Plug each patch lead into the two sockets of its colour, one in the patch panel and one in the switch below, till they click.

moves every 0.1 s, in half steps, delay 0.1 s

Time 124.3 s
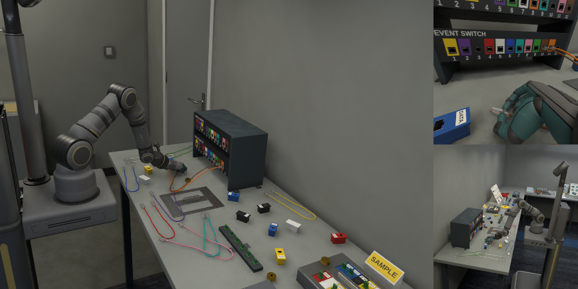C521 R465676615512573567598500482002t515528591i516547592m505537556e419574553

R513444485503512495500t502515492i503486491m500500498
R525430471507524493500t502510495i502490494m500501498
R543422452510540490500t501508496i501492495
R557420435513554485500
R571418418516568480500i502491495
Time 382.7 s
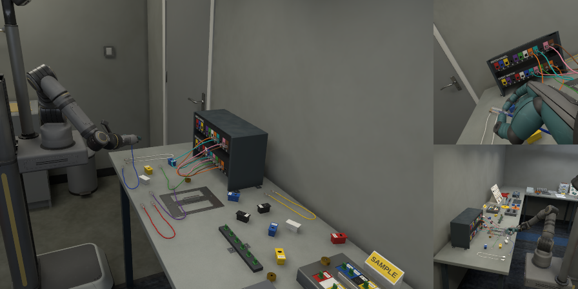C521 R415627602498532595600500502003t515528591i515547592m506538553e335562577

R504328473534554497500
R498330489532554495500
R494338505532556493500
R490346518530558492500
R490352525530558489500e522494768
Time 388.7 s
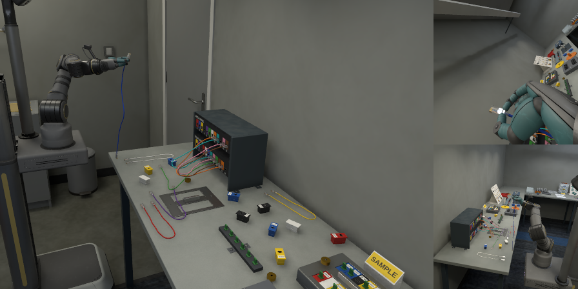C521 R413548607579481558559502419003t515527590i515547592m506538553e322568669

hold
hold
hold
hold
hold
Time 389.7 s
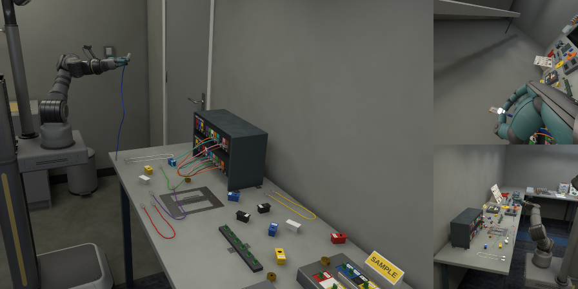C521 R413548607579481558559502419003t515527590i515547592m506538553e322568669

hold
hold
hold
hold
hold
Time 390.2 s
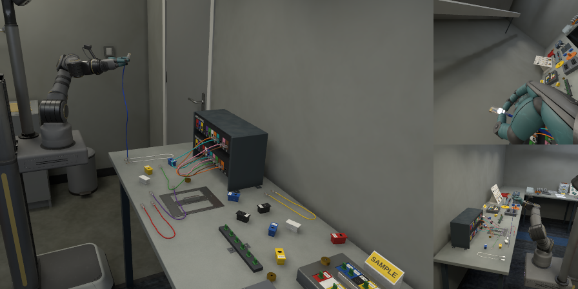C521 R413548607579481558559502419003t515527590i515547592m506538553e322568669

hold
hold
hold
hold
hold
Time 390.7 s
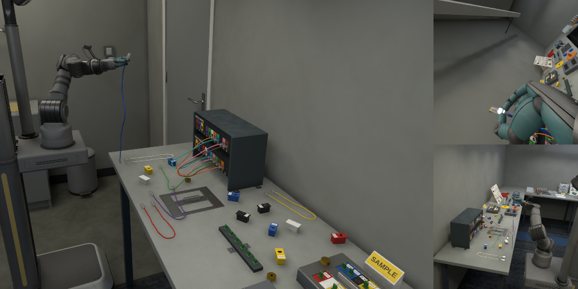C521 R413548607579481558559502419003t515527590i515547592m506538553e322568669

hold
hold
hold
hold
hold
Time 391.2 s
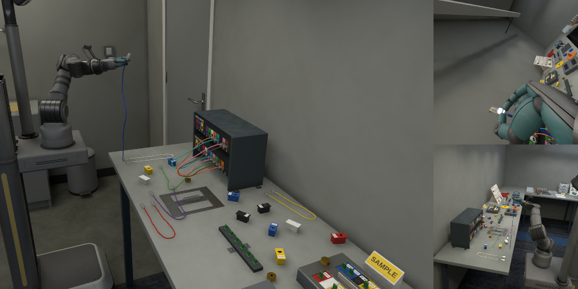C521 R413548607579481558559502419003t515527590i515547592m506538553e322568669

Rt501507497
hold
hold
hold
hold
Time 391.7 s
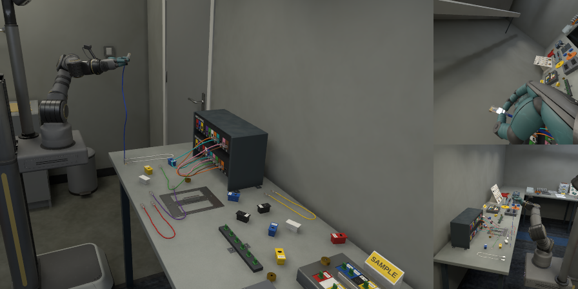C521 R413548607579481558559502419003t515527590i515547592m506538553e322568669

hold
hold
hold
hold
hold
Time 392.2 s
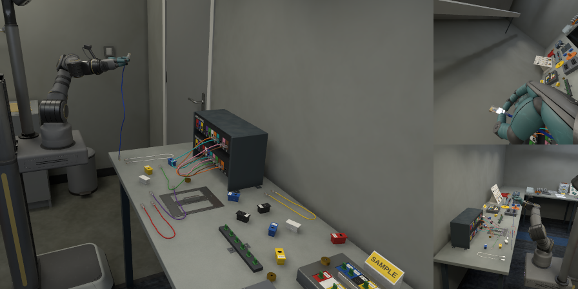C521 R413548607579481558559502419003t515527590i515547592m506538553e322568669

hold
hold
hold
hold
hold
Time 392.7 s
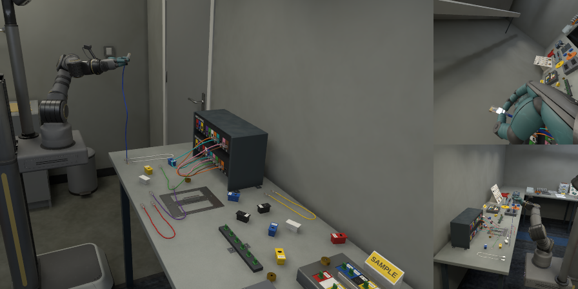C521 R413548607579481558559502419003t515527590i515547592m506538553e322568669

hold
R509502511499518502500
R517506524499536502500
R523508537499552502500
R525510541499560502500
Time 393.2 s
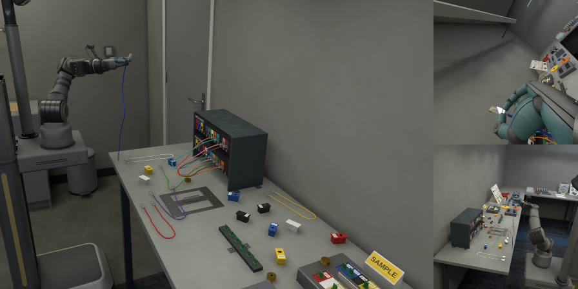C521 R415549609587482545547502411003t515527590i515547592m506538553e320577675

R525508541499560502500e442574531
R523508537499560502500t501509497i502491494e411508488
R518496534498552496500t501508497i502492495e376410412
R516494533493542495500t501509496i502490494e382352354
R516496530493534495500t501510496i502490493e430366362
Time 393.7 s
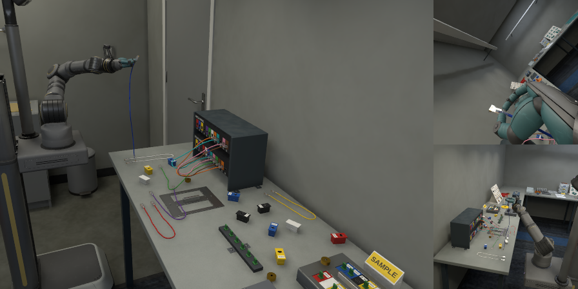C521 R419550616598482509510502401003t515527591i517547592m506538553e301574669

R515522520496526499500t500507497i500492495e482424420
R513548513499520502500e509480484
R516576501
R525596488
R544604467500496500500t501508497
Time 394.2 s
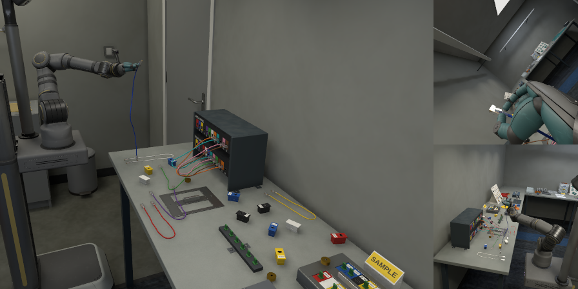C521 R422559618598482497497500400003t515527591i515547592m506538553e302566662

R564606449499490502500t501510496i502490494e597490525
R580604433501484503500t501511495i502489493e622450477
R590600426501478503500t501513494i503488492e639420428
R591598431502478504500t502514493i502486490e642428410
R587598441504482508500t502516492i502485489e638458423
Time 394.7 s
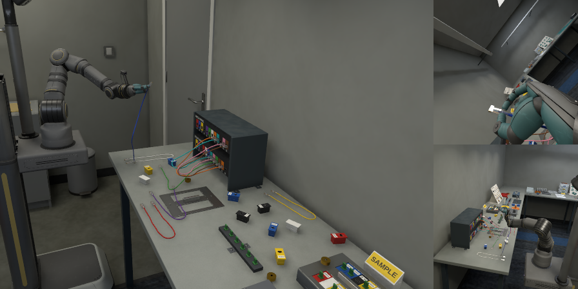C521 R437581606598484506506499400003t515527591i515547592m506538553e326558658

R579602452504492515500t502516491e625496460
R570612461502504526500
R569624467501514534500
R565636472499520540500
R565640476499522540500
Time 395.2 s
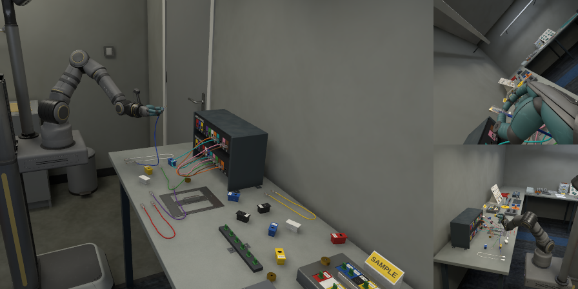C521 R452604598600500504504501400003t515527591i516547592m506538553e349564657

R563638483499522540500
R565630494500516536500
R568620508497506532500
R571612524499496526500
R573604535497488522500
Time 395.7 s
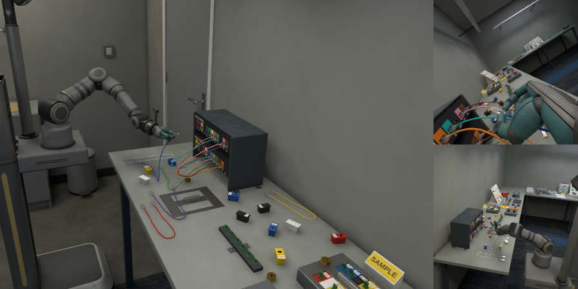C521 R466631597597523495495499400003t515527591i516547592m506538553e364585664

R574598544498484518500
R575596546496482517500
R572592547497482515500
R567584544498482513500e540562474
R556568536498486511500e531552475
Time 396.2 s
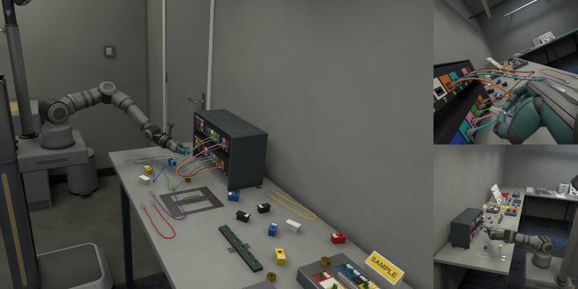C521 R480650607594535505507497400003t515527591i516547592m506538553e373600661

R542550527499488509500e522542481
R525530517e510530492
R513514509t501511495i502489493e504518498
Rt501507497i502492495
hold
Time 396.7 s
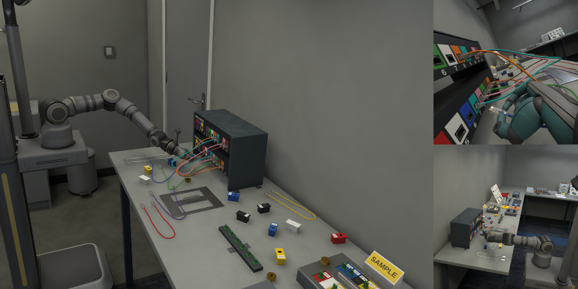C521 R486657610592538510512496401003t515527591i517547592m506538553e375606659

hold
hold
hold
hold
R498498499
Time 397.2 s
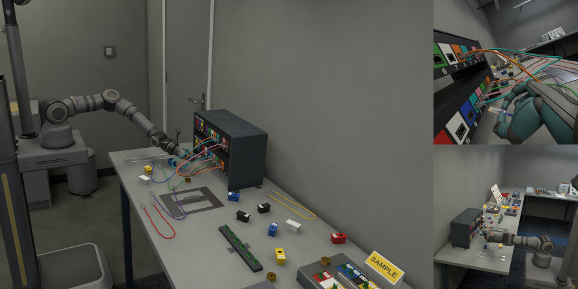C521 R486657610592538510512496401003t516527591i518547592m506538553e375606659

R498496499
hold
hold
hold
hold
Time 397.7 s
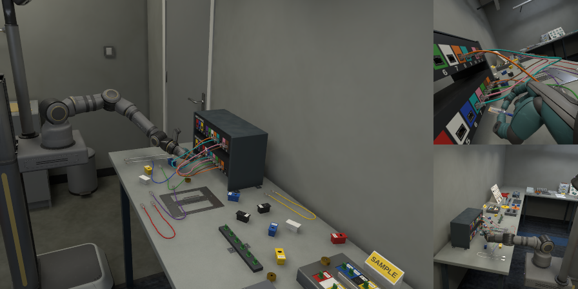C521 R486657610592538510512496401003t516527591i518547592m506538553e375606659

R497500501
R496500502 B500498500
R495500504 B501497500
R494500505 B501495500
R493500510 B501494500
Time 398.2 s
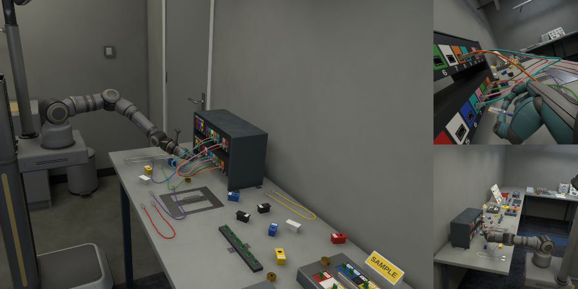C521 R486657610592538510512496401003t516527591i518547592m506538553e375606659

R490500515 B501492500
R488500518 B501491500
R486500520 B502490500
R484500520 B502489500
R481500524 B502488500
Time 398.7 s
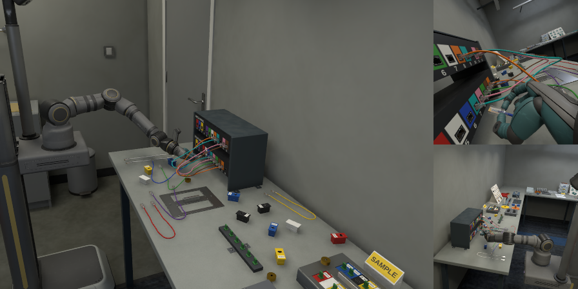C521 R486657610592538510512496401003t516527591i518547592m506538553e376604658

R479500527t502508497 B502487500
R476498527 B502486500
R477498530 B502484500
R477500530 B503484500
R476500532 B503484500
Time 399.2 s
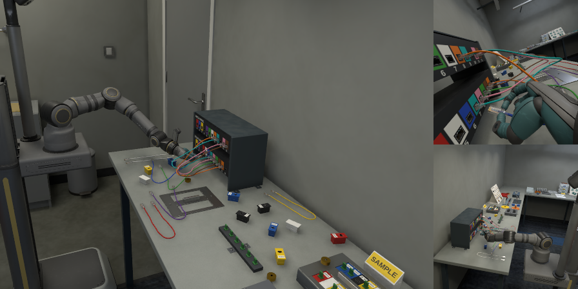C521 R486657609592538510512496401003t516527591i518547592m506538553e377602655

R475500533 B503484499
R473500535 B503483499
R475500533 B503482500
R475500533 B502482500
R475498533 B502483500
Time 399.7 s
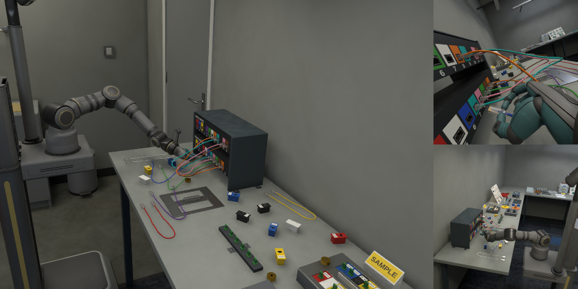C521 R486657609592538510512496401003t516527591i518547592m506538553e377599651

R473500532 B503484500
R475500533 B503484500
R476500532 B503484500
R477500530 B502485500
R478500529 B502486500
